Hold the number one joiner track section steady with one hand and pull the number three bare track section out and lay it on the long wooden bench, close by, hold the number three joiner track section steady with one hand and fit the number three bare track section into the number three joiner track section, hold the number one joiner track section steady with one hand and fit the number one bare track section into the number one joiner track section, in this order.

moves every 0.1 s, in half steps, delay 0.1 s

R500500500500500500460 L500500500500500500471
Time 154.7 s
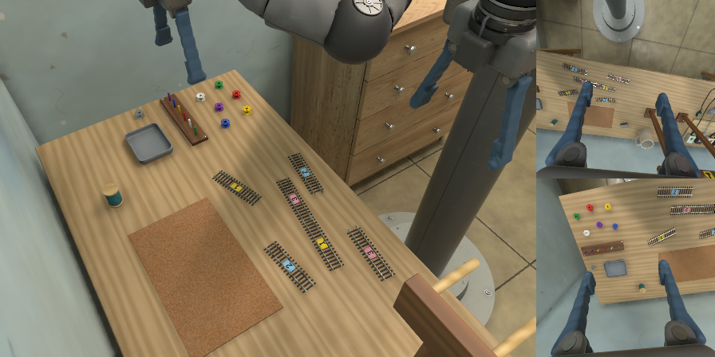C550 R457626421500600500554500416124e528588385 L562610356500600500554500416124e636532320

R500506500501494503460 L500500500500496500500
R498516499498484506460 L498498499500492500500
R497518498499482509500 L498498499501490498500
R497514498498486506460e506538506
R498508499500494504461e499540509
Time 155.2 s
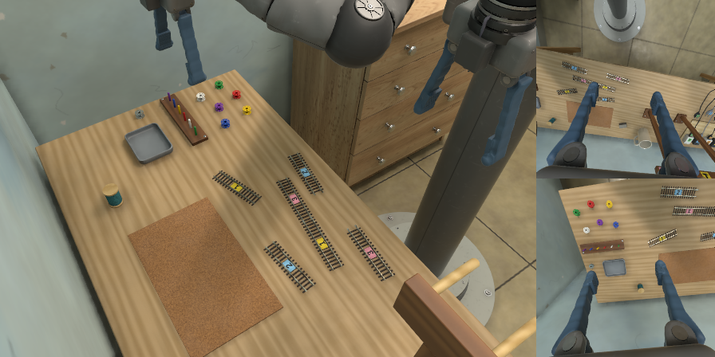C550 R457628421498600500558501419101e529590385 L562610356500600500556500417095e636532321

R499516497500482507500 L499502502500494500467
R498540492502458520500 L496504502500486500500
R500562486504432531500 L493508500501472498500
R503576481509412541500e581640518 L488512500502462497500
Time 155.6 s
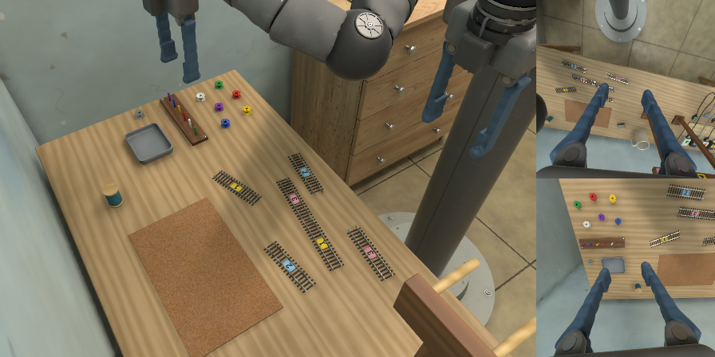C550 R457631420493600499566504425062e530597386 L562610356500600500560500420062e636532321

R505568482509418539500 L491512499502468497500
R504546486506444528500
hold
hold
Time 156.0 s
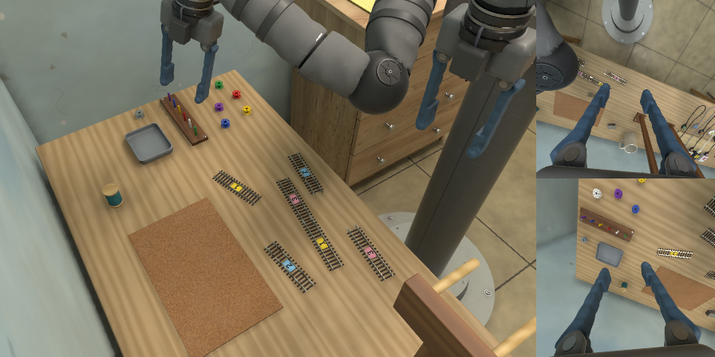C550 R457641418474596496589522459062e542617389 L560612356502600502572500431062e634534321

R500502500501496503500
hold
hold
hold
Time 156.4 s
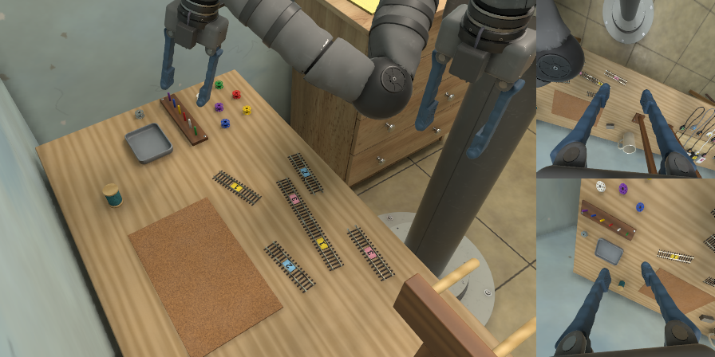C550 R457642418472596496589524462062e543618389 L560612356502600502573500431062e634534321

Re497506505
Re493520515
Re489530524
R500504500502496501500e495540527 L497502501500494500500
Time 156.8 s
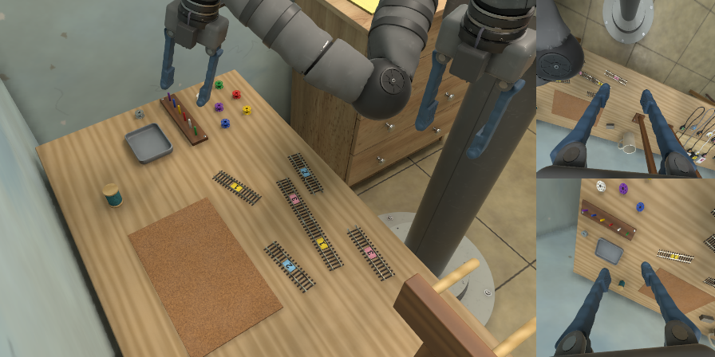C550 R457642418472596496589524462062e542620391 L560612356502600502573500431062e634534321

R503512495503486507500e509546527 L494506498503484499500
R507524488509468515500e529572540 L489512495503466499500
R515540481516444527500e557604562 L481524493507444497500
R522550473525424535500e576638600 L472536492507422497500
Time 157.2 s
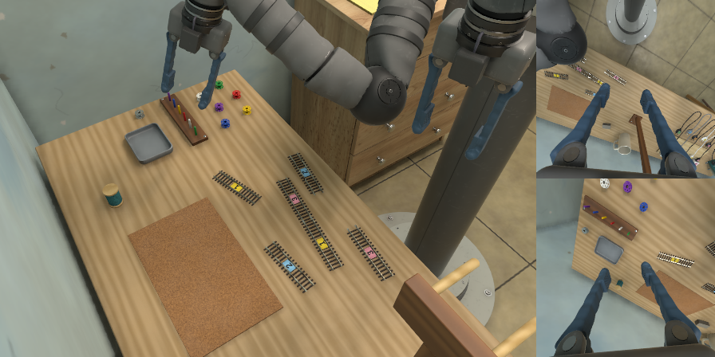C550 R458644417468595496591529471062e543626394 L559613356502600503579500439062e633534321

R528558468534408540500e582658644 L462546493509404496500
R537558460539402539500e578652672 L454554494511396498500
R547558456544398535500e567630678 L448560496511392498500
R556554453548398528500e553600671 L443564497512392500500
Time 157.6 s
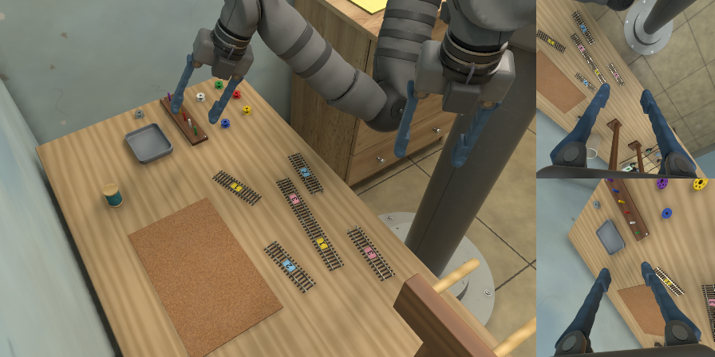C550 R461652412452587494585549520062e554647412 L553620355501600509599500484062e630540319

R562552451554398520500e540570642 L441568500511392502500
R569548451557398515500e532546610 L438570501510392504500
R572544451558398509500 L437572503510394506500
R576540451559398504500 L437574505509394508500
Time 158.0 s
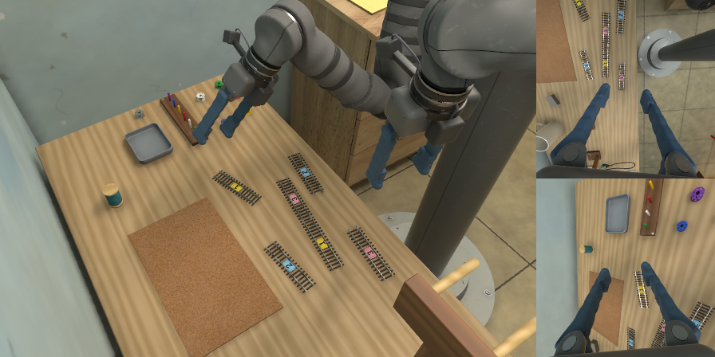C550 R471659405446583491554543572062e562661435 L544630354494599513592500540062e626550318

R578536452559398500500e526510530 L437574505508394510500
R582534453559396497500 L439576506506394509500
R585532452555394495500 L442576506505396510500
R588530454549402491500 L444576507504396512500
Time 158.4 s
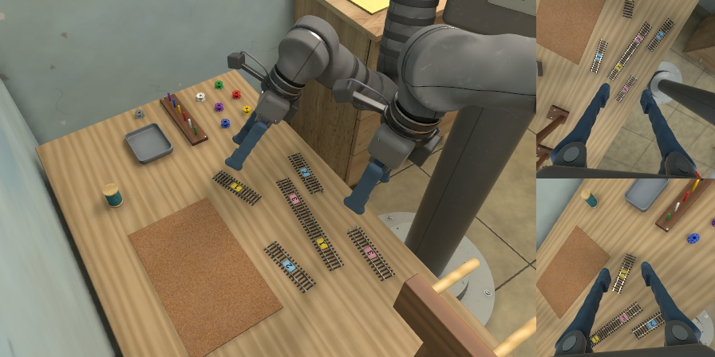C550 R485666396451587490498511599062e567663443 L534643355483598510550500586062e621562318

R590530455536418485500 L447578505503396514500
R591528458523440479500e521496485 L452578505501394513500
R588528461512464477500e522496483 L455578504499394513500
R578522467505480477500e514498490 L459580505497402512500
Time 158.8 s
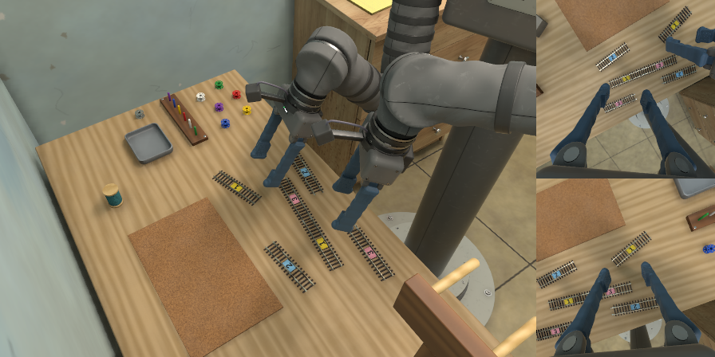C550 R497670391461592488464497593062e569663442 L527654356475597501504500600062e617568320

R560518476500492481500e505500496 L464586505498418511500
R538512484500496486500e501500498 L471586505497440508500
R521510492e507500497 L478576505
R510508495e509498494 L488558504
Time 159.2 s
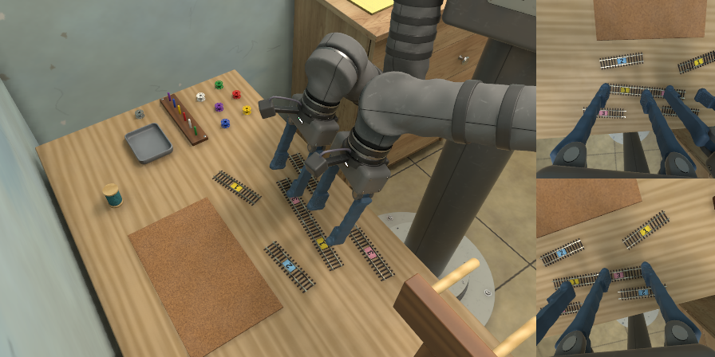C550 R506672387471595487459499591062e570663442 L521667357473596489462500593062e609577325

Re509498496 L494536501
L497518501499498502500
L500508500
hold
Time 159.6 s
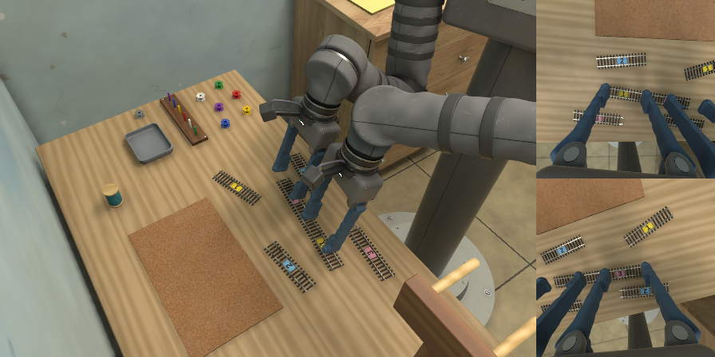C550 R507673386472595487458500591062e571663441 L520673357472595487458500591062e607582328

hold
hold
R499508497e502502504 L499516497
R502516494500502500500e505502508 L500530496
R504524490 L500538496
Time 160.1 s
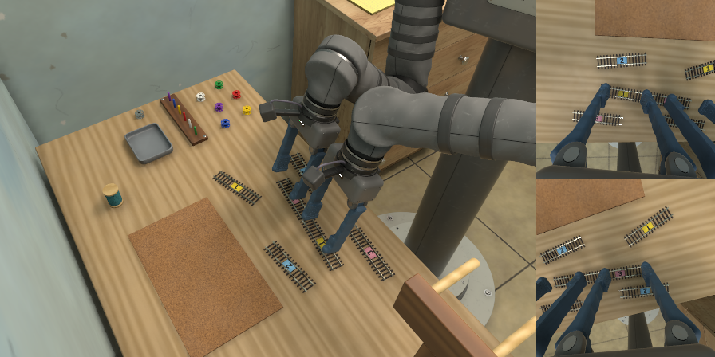C550 R507674386472595487458500591062e572663441 L520674357472595487458500591062e607584328

R502526489 L499536497
R501526491 L499530497
R500526496 L500528500
R499526497 L502526501
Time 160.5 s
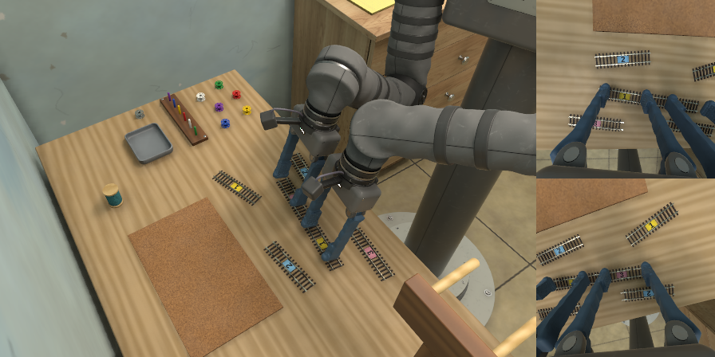C550 R507677385472595488459500591062e572663443 L520679356472595487458500591062e607587329

R500524500 L503528502
R502526501 L503522502
R502528501 L503520502500500500497
R500522504
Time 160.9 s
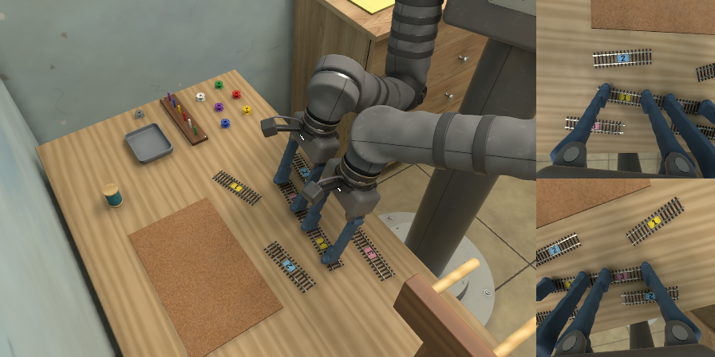C550 R507681385472595487459500591062e573664445 L520681356472595487458500591062e607588329

R497522508
R497522512
R493520519
R488518530 L504520500
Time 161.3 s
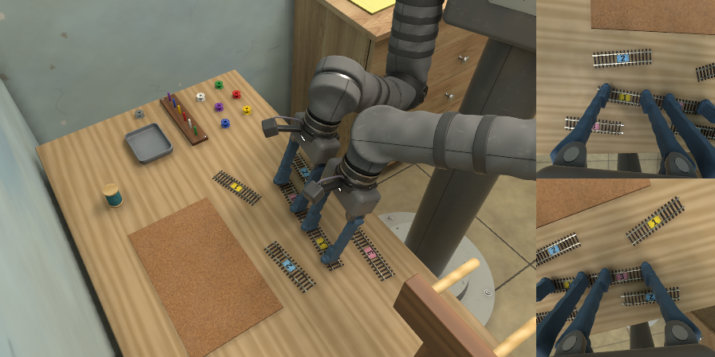C550 R507681385471595487459500591062e573664446 L520681356471595487458500591060e607588329

R483516541
R477514552e489508540
R475510551
R474510552
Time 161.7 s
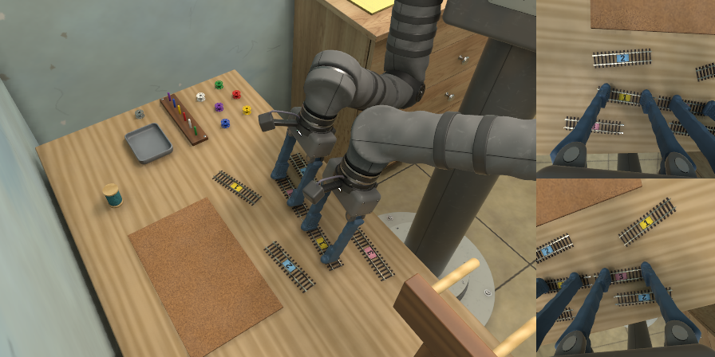C550 R506681389472595487459500591061e572665449 L520681356471595487458500591060e607588329

R475510551 L504520500
R479510544
R484510533
hold
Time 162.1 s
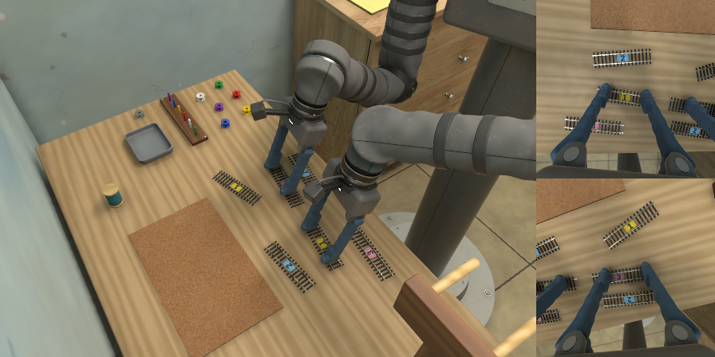C550 R502681396472595487459501591062e569666454 L520681356471595487458500591060e607588329

hold
hold
hold
R499506502502500501503
R500504500
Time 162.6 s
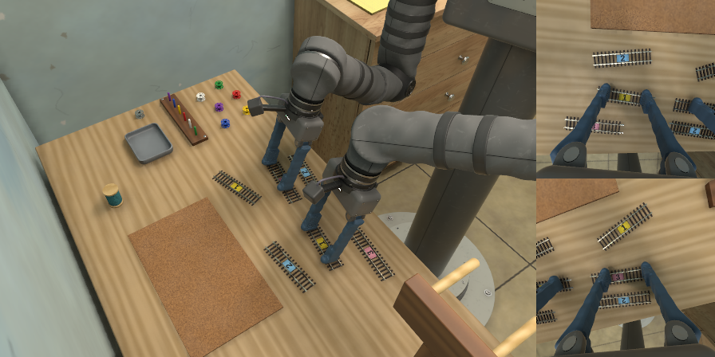C550 R501681398472595487459501591062e569666455 L520681356471595487458500591060e607588329

R498496499
R499488497
R500482496e488498490 L503516499
R502478494500500500497e496498481 L502512501
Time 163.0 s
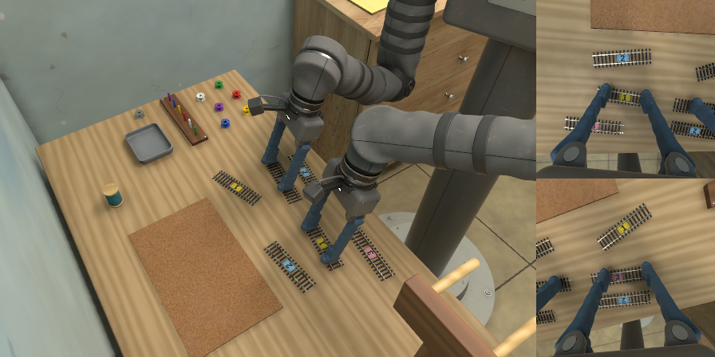C550 R501680398472595487459500591065e569666455 L520681356471595487458500591060e607588329

R502484494e506496475 L498512503501496498500
R502490497e514496474 L491514506501492498500
Re515498481 L482514510500484500503
R500498500 L473514513500474500500
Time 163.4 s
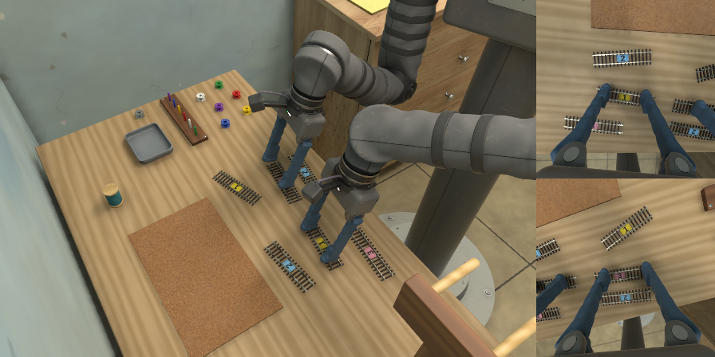C550 R502678397472595487459500591062e569665452 L520681357472595486456500590059e607588329

L466516516500468500503
L463516517500462500500
L463516517500464500500
L466516516500466500500
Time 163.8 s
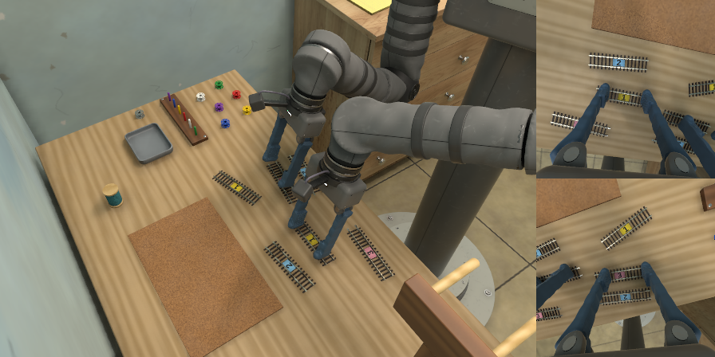C550 R502677397472595487459500591062e570665451 L514681359475595482441500581062e600590336

L470516514498472499500
L480516509498480499500
L488512504498488499500
L496506500
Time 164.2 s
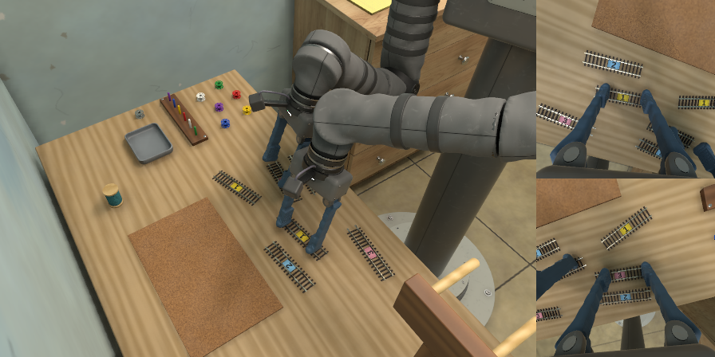C550 R502677397472595487459500591062e570665451 L510681361478595479432500573062e597591341

L498496499
L501486498
L508478495500502500500
L520470494500508500500
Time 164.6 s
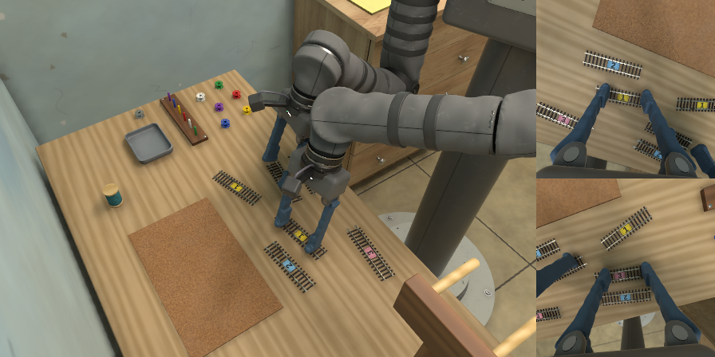C550 R502678397472595487459500591062e570665451 L510680361478595479431500572062e596590342

L547468485500516500500
L574466476500524500500
L603472468500530500500
L622480464500532500500
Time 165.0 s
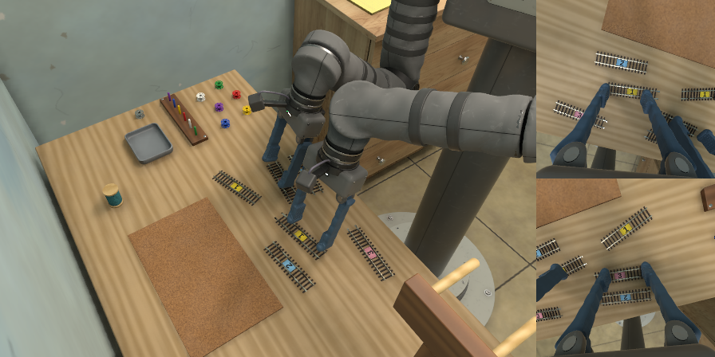C550 R502678397472595487459500591062e570665451 L519675357475595481439500579062e604584331

L627494464501532498500
L619506466501532498500
L592518475501524498500
L563522483
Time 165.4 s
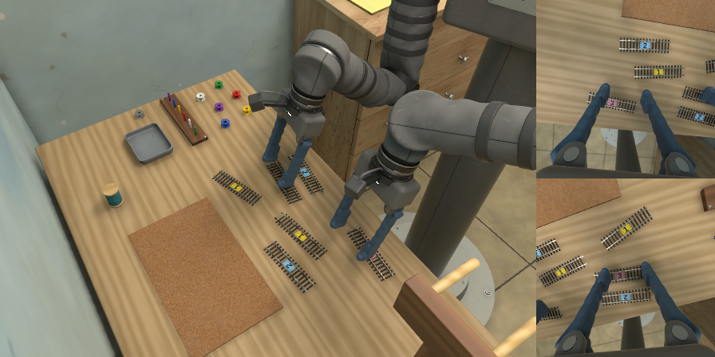C550 R502678397472595487459500591062e570665451 L537675352472595485453500588062e619581318

L536520492
L517514496
hold
hold
